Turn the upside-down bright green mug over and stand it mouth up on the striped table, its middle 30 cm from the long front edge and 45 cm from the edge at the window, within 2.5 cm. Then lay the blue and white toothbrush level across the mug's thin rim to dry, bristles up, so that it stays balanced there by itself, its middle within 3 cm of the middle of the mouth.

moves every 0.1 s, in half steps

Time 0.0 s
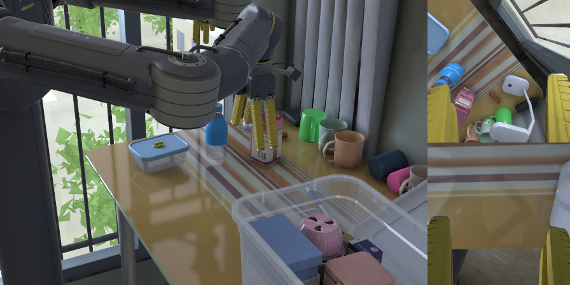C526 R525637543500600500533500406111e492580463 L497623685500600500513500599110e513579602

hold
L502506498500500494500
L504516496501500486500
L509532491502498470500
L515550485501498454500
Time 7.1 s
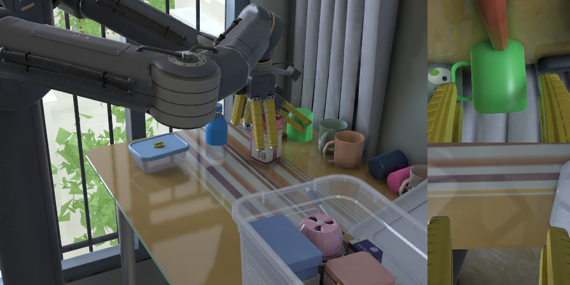C526 R525637543500600500533500406110e492580463 L569684671574562524468502595098e501607584

L490490497
L482476493500500502500
L475454488496494506500
L473440486489486513500
L483444491482474523500
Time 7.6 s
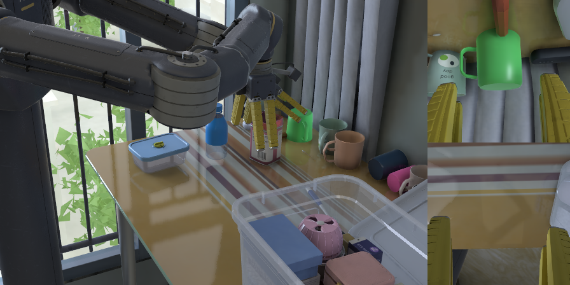C526 R525637543500600500533500406110e492580463 L563674669568568526460504592098e502598579

L498458498478466530500e542350523
L510478505475464534500
L515494509475464534500e541348603
L517500509480470529500e530376614
L520498507482478521500e517422593
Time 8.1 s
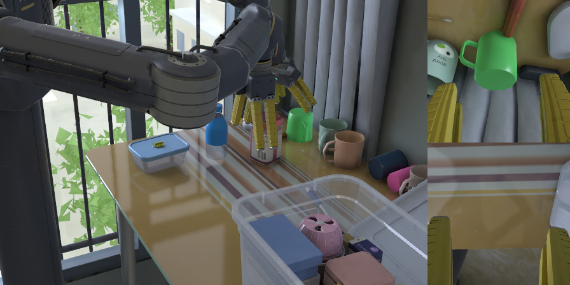C526 R525637543500600500533500406110e492580463 L566670670538588527433507574098e512561596

L518500507485480519500e510472561
L517504509484478521500e506518530
L519508513480472525500e505564514
L515510513480470527500e503580516
L509508509486478521500e502562522
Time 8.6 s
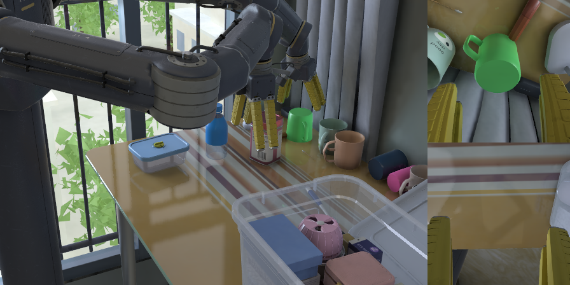C526 R525638543500600500533500406110e492580463 L571672673513597518417501555098e514569606

L506504504491486511500e501536520
hold
hold
L500500500500500500500
L500500500
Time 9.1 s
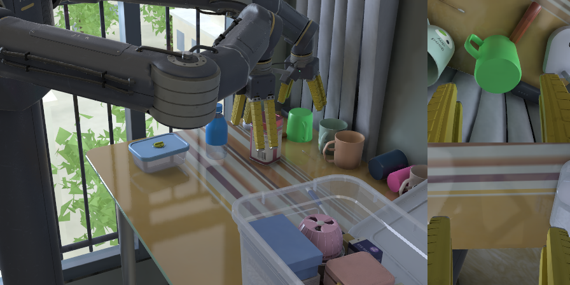C526 R525637543500600500533500406110e492580463 L572672673509598516414500552098e514573608

hold
L498504498
L498512496
L498524496500502502497e496530494
L498536496e494548494
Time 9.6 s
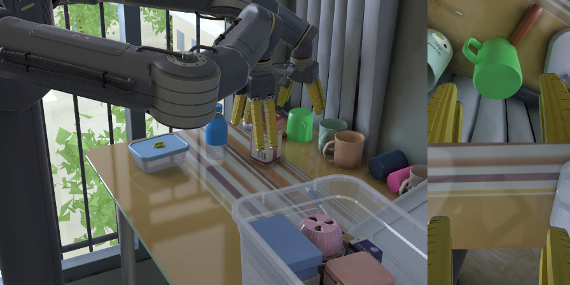C526 R525637543500600500533500406110e492580463 L571675673509598515415499552098e514576608

L498546496e494552498
L498548500500500500496e494546506
L500542502
L502530502
L502518502
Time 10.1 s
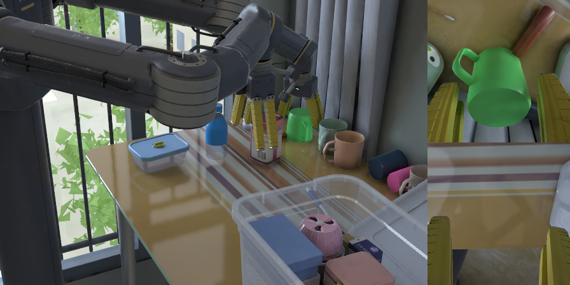C526 R525637543500600500533500406110e492580463 L571686673508598515415499552095e512588609

hold
L502502500
hold
L500500500500500500470
hold
hold
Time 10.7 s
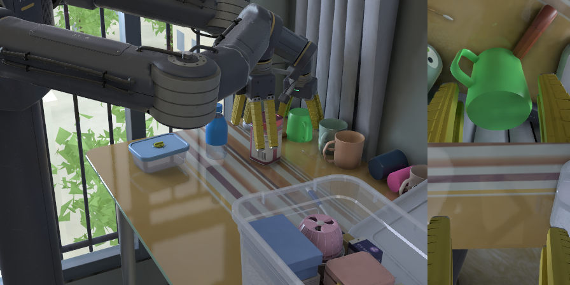C526 R525637543500600500533500406110e492580463 L571687673508598515415499552095e512589610

hold
hold
hold
hold
hold
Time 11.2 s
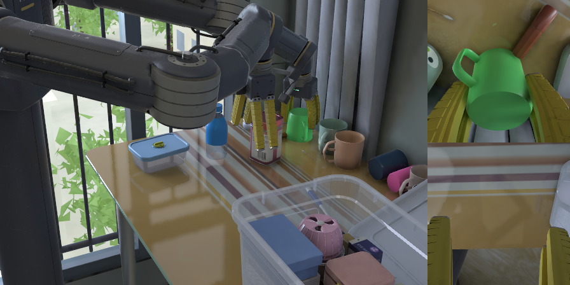C526 R525637543500600500533500406110e492580463 L571687673508598515415499552068e512588610

hold
hold
R500500504504504504500 L498490496500500500504
R497498508509508509500 L497478492500500500492
R495498512517514515500 L493458485500502498500
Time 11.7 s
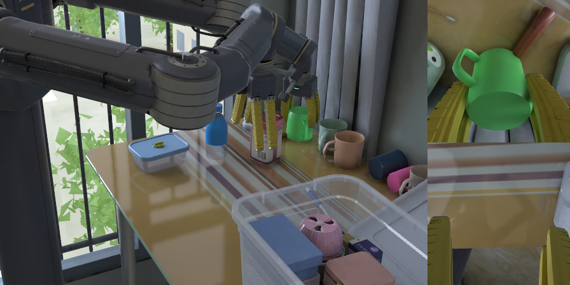C526 R525637544498600502531503405110e492580463 L571685672509598515415500552068e512586608

R493498516522520522500 L491440479502506498500
R493498520526524526500 L494422475504510498500
R492498522528526526500 L494416473504512498500e497426452
R492496522528526526500 L494410470504514494500e494416449
R490496521528526526500 L491408463503516492500e490412449
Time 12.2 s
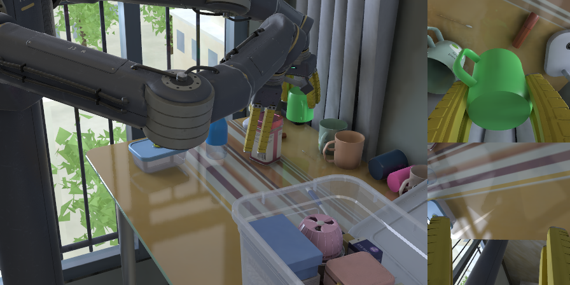C526 R523637549480594526508528404110e489587460 L569666666514598517419501559068e512568595

R492496522528526526500 L483412455493512483500
R492496524528524526500 L474424444480508474500
R492496525528524526500 L466442439470504468500
R494496526528526526500 L464458437463502463500
R494496528528526526500 L462470437459500463500
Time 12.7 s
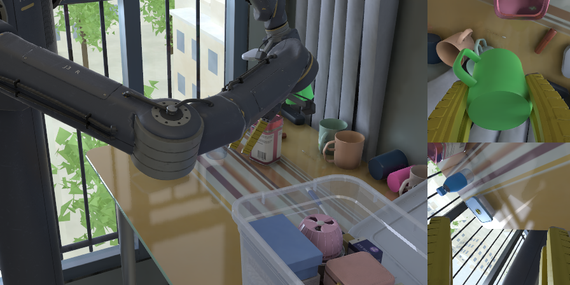C526 R521635556467574558472551419110e485598456 L562645650540591498429533562068e507542588

R494496532528526526500 L460478439456500467500
R494496532528526526500 L454480439454504471500e503472544
R496498534528526526500 L450480438452510476500e509494545
R495498536530526528500 L446478440449516482500e512504553
R495498538530526528500 L444480442449522490500e515508567
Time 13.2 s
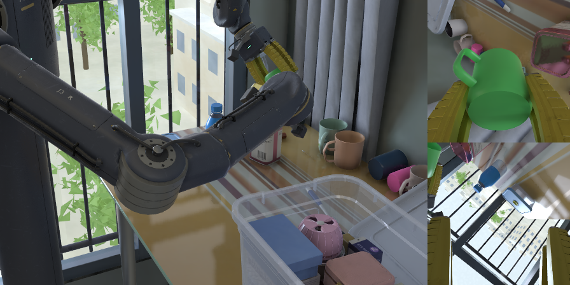C526 R520634564469551580444558441110e478613454 L550640635559573465443568545068e508535597

R495496538528526526500 L442482446450528496500e515508575
R495496540528526526500 L442482448452532501500e512510577
R495496542528526526500 L441484452455534507500e511512573
R497498542528526526500 L441484456457538509500e509514569
R497498542530526526500 L441484458457540509500e507518565
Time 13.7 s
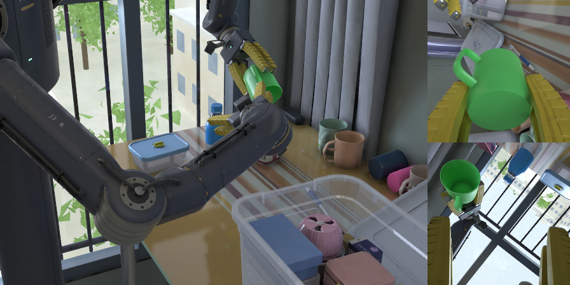C526 R518633576483518597417551476110e468630457 L533634619541546421453585525068e511537614

R497498540528526526500 L443484460459538511500e506520561
R497498540528524524500 L446486464463536509500e504518554
R497498538526522522500 L454488471469532508500e506526530
R498498528519518517500 L467492480477522506500e506528506
R499498516513512513500 L481496487486514505500e504524496
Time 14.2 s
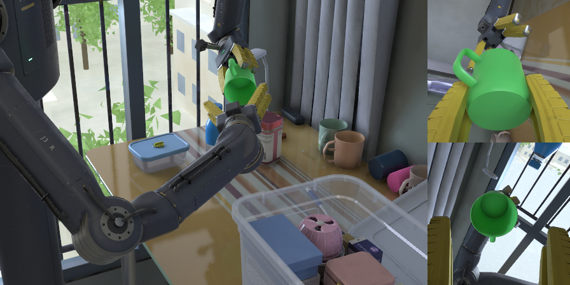C526 R518633586503493600406533505110e457646465 L520630610513522403452587513068e512543623

L490498493e502512496
R498500502502502502500
hold
R500502500
R500502502
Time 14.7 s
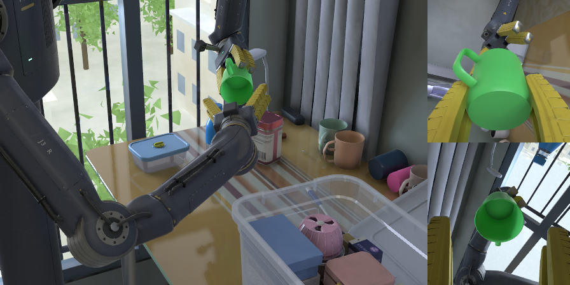C526 R518633586506490599405530508110e455648466 L519630609510519402451587512068e513545623

R499498512
R500496524500500500495
R501496540498500500500
R500494550498500500490
R500494550
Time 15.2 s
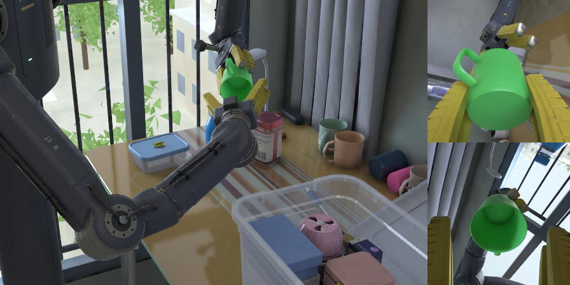C526 R518632595505490599405530508107e458647471 L519630609510519402451587512068e513545623

R501496542500500502491
R502496530
R503498520
R501500510
hold
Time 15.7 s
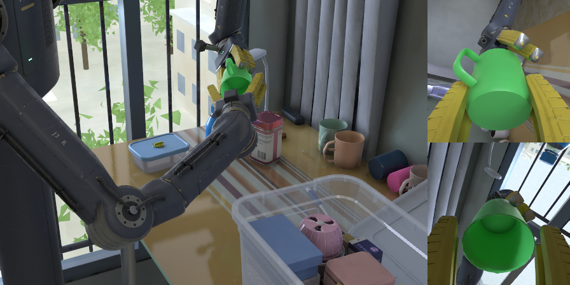C526 R518631602505491599405530508098e461647477 L519630609510519402451587512068e512545623

hold
R500500500500500500470
hold
hold
hold
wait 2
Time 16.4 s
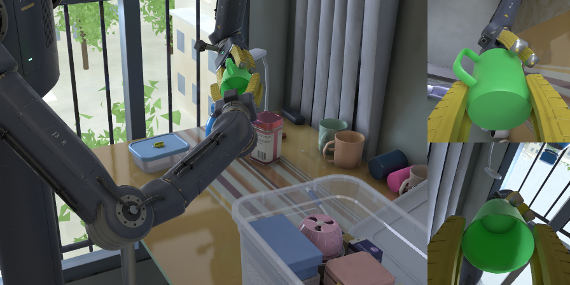C526 R518631602505491599405530508078e461647477 L519630609510519402451587512068e513545623

hold
hold
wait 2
L500500502500500500533
hold
hold
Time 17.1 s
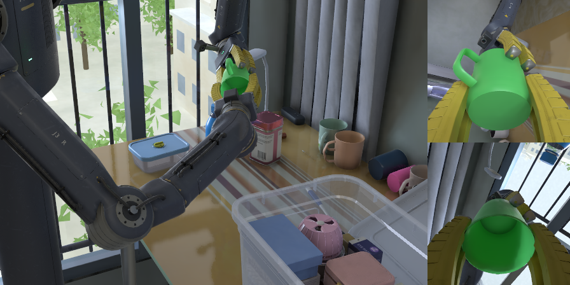C526 R518631602505491599405530508072e461647477 L519630609510519402451587512068e513545623

hold
hold
hold
hold
hold
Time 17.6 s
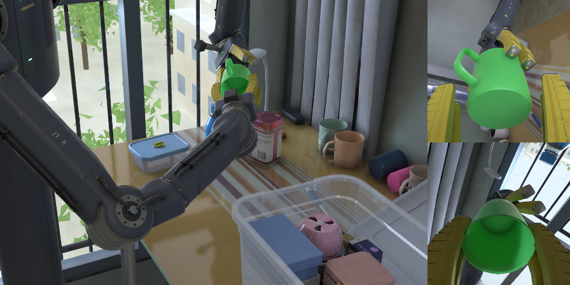C526 R518631602505491599405530508072e461647477 L519630609510519402451587512101e512545623

L499498512
L498494534
L494488560
L492484578
R500502498496500500500 L484478581
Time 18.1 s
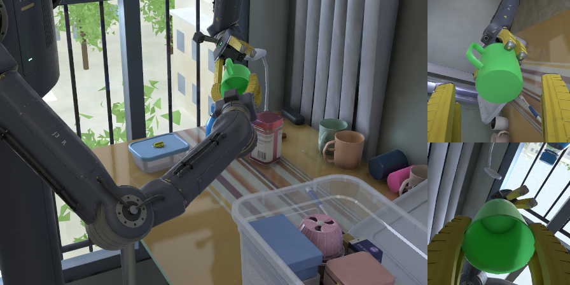C526 R518631602505491599405530508072e461647477 L517627623510519402451587512101e511543634

R500508496490500499500 L473472570
R503518490478498500500 L468470552
R503532484464498499500 L474476532
R505540480454498501500e572390445 L483486515
R506544476448496500500e579366456
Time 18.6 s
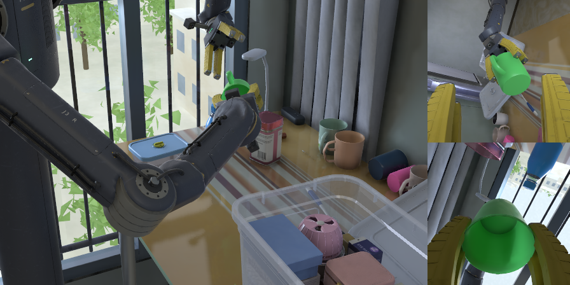C526 R519637599505515599405531500072e472631467 L511621633510519402451587512101e507536647

R506546474444496500500e582350474
R508546473442498502500e577348496
R506546472442498502500
R506546472442498502500
R506546472442498500500
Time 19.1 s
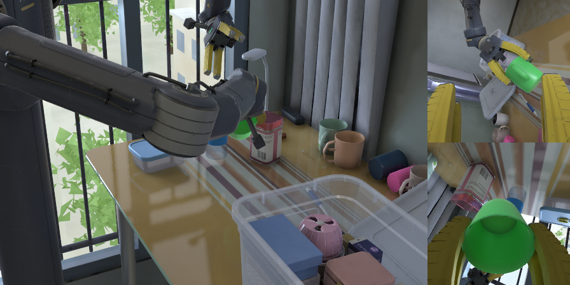C526 R521652591502567574405524481072e490594467 L511621633510519402451587512101e507536647

R506544474444498500500
R506544474446498500500
R506544474448498502500
R506544476448498502500
R504544478450498500500
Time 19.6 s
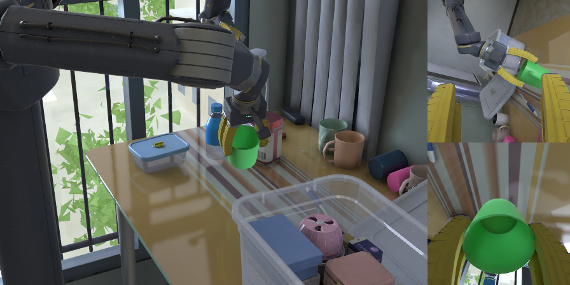C526 R522663585500592538405512471072e498574487 L511621633510519402451587512101e507536647

R504546478452498499500
R504548478454498501500
R503552484462498501500
R501558490474500500500
R498556496488500499500
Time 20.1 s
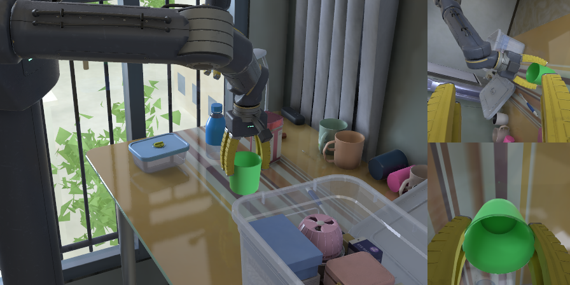C526 R523678579500600501405500467072e499573509 L511621633510519402451587512101e507536647

R500544500496500500500
R500530500
R498518502
R498510502
hold
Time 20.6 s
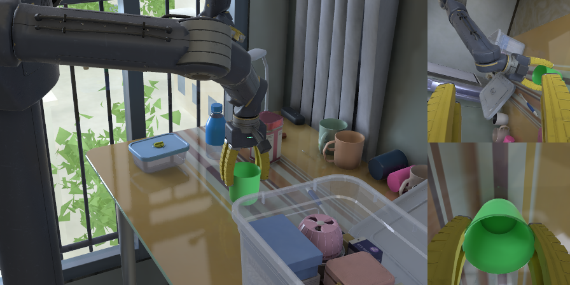C526 R523684579500600500405500467072e498578511 L511621633510519402451587512101e507536647

hold
hold
R500500500500500500526
hold
hold
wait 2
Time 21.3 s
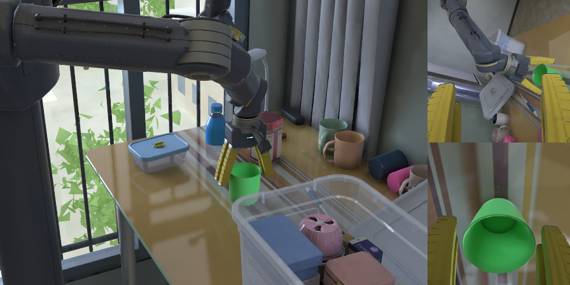C526 R523684579500600500406500467101e498579511 L511621633510519402451587512101e507536647

hold
R500492500
R500478500
R504456496500500498497
R513432493
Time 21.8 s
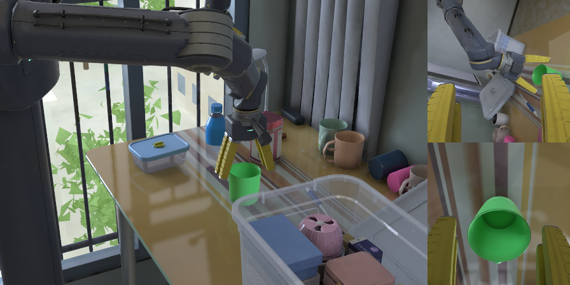C526 R524679579501600500406501467101e499574510 L511621633510519402451587512101e507536647

R535434483502502496488
R567458467503504492500
R585486456503504490486
R592502454503504488500
R592516454505504486487
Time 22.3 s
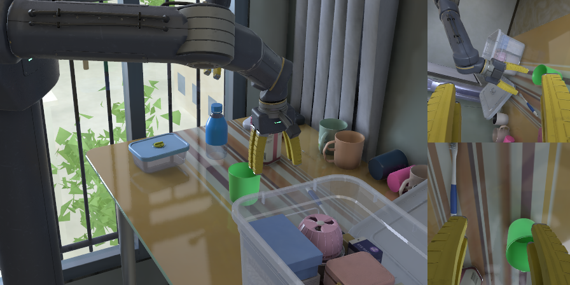C526 R544670569510600503405510470078e499570503 L511621633510519402451587512101e507536647

R592526454505504486500
R588534454503504486487
R585540458503504486500
R583544460503504486489e493552510
R579546462503504488500e491556519
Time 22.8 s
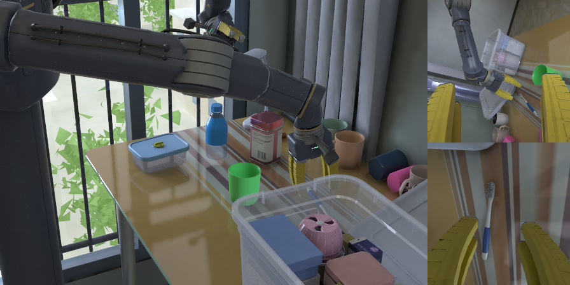C526 R567680557520598505406521475055e498583501 L511621633510519402451587512101e507536647

R564540469503504488495e490552521
R546530477
R527516488500502494500
hold
hold
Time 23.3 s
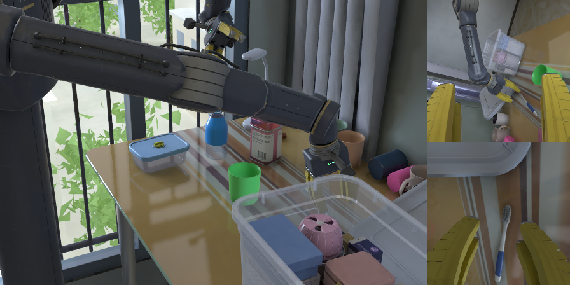C526 R576685553525597506406525477052e496592505 L511621633510519402451587512101e507536647

hold
hold
R500510500500500500492
R500520500502500500479
R500532502
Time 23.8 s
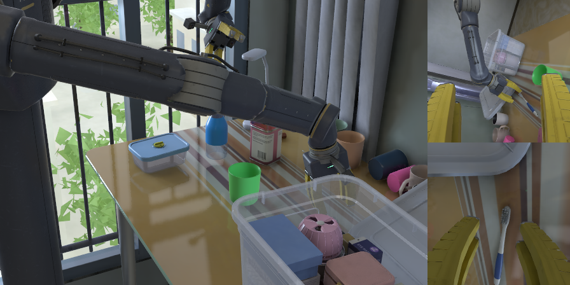C526 R576688553525597507406526477052e496594506 L511621633510519402451587512101e507536647

R502538502500500498472
R500536502
R500530500500500500474
R500522500
R500516502
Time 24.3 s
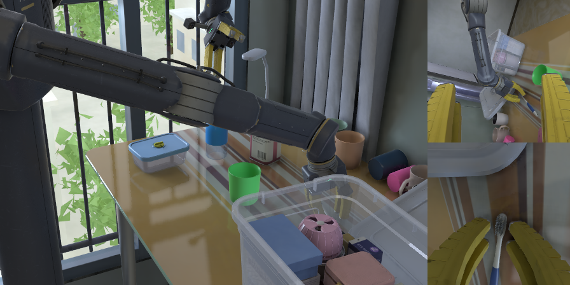C526 R576696553525597507406526477024e493602511 L511621633510519402451587512101e507536647

R500506500500500498500
R500502500
hold
R500502500500500500483
hold
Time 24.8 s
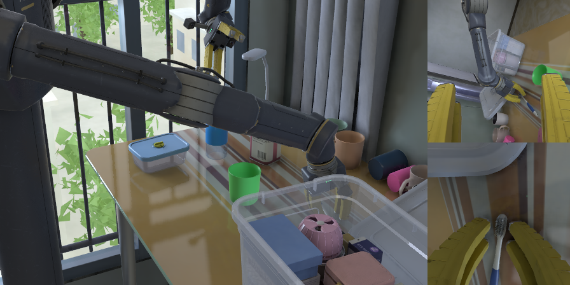C526 R576697553526596507406527477024e493602511 L511621633510519402451587512101e507536647

hold
hold
hold
hold
R500498500
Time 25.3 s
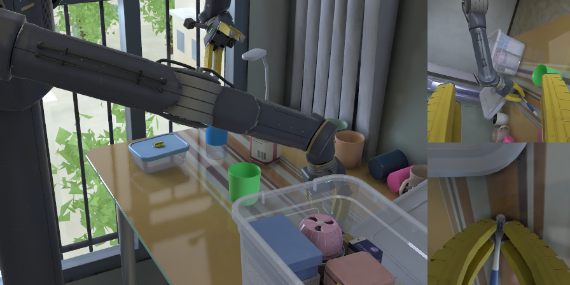C526 R576697553526596507406527477008e493603511 L511621633510519402451587512101e507536647

R500492500
R500484500500500500497
R500466500500498502504
R500446498498494506500
R494428502495492510500e517442483
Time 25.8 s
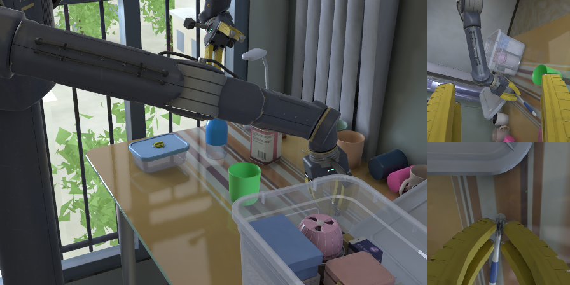C526 R576690553524597506407525475008e495597508 L511621633510519402451587512101e507536647

R481418507495490512500
R459424511495486516500
R439438516495484518500
R424454521493484518500
R416466522493484520500e505454486
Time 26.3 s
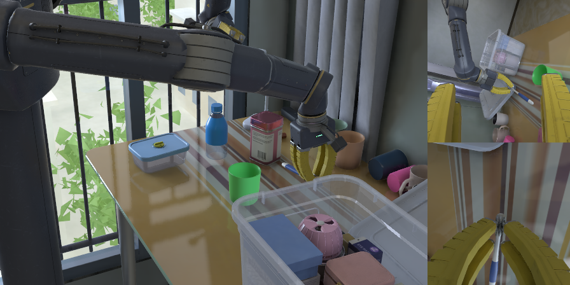C526 R563672557512599503408512462008e498580500 L511621633510519402451587512101e507536647

R410480524493482520500
R408492521493482520500
R410504522493482520500
R418510520493484518500
R437510515493488514500
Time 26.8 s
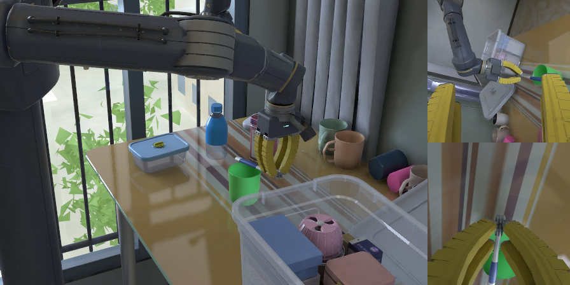C526 R538670563495600496416494446008e499574499 L511621633510519402451587512101e507536647

R459508509495492510500
R482504505
R494502502
hold
hold
R500502500
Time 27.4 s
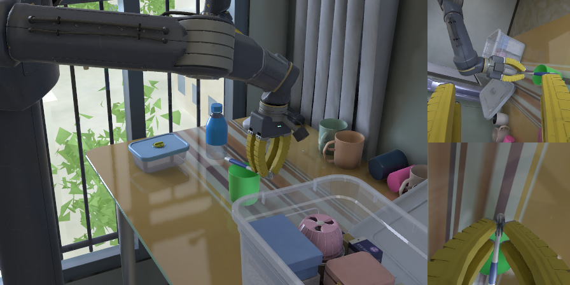C526 R534671564492600495417490445008e499574500 L511621633510519402451587512101e507536647

R500506500
R500510500
R500510500
R500510500500500502500
R500512500
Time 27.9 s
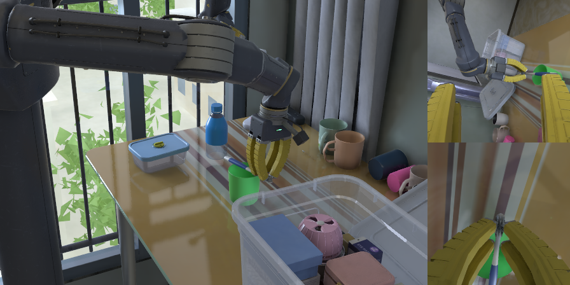C526 R534673564491599495417490445008e499576501 L511621633510519402451587512101e507536647

R500512502
R498512502
R500508500
R500506500
hold
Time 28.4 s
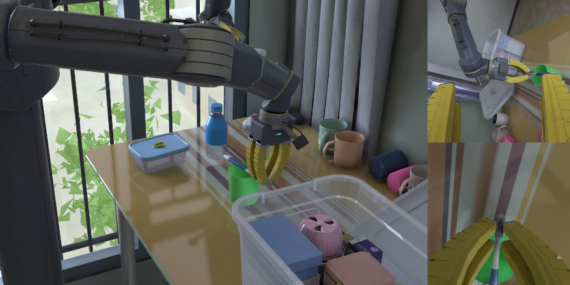C526 R534676564491599495417490445008e499578501 L511621633510519402451587512101e507536647

hold
hold
R500500498500500500516
hold
hold
hold
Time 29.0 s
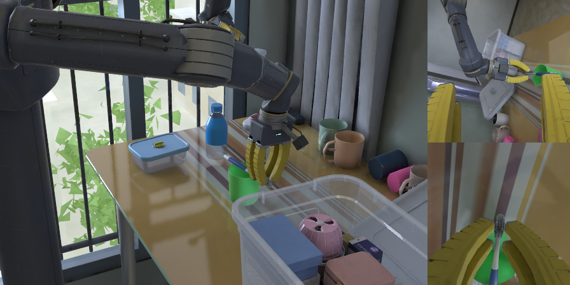C526 R534676564491599495417490445019e499578501 L511621633510519402451587512101e507536647

hold
hold
R502496502
R502488502
R502474502500500500503
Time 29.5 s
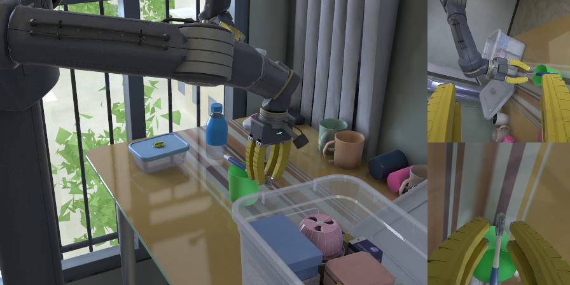C526 R534675564491599495417490445026e499578501 L511621633510519402451587512101e507536647

R504460500
R502446496500500500514
R501436490
R497432484500500500522
R496434478
